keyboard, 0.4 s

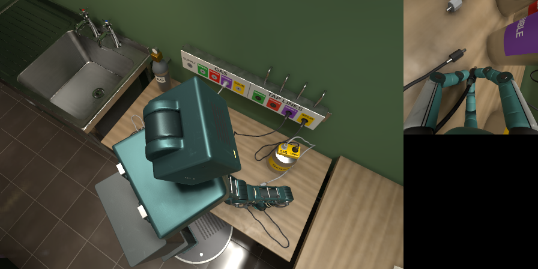R 195 1248 235, -48 72 50, 37 -35 86, 13, tips 0 -12 149, 15 9 151, -12 7 150. Base. Camera 1293, -2 91 41, 100 2 0

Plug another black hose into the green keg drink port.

> d18 r22 s7 i3 e2 l11 z10 thumb -1 1 0 middle 0 -1 0
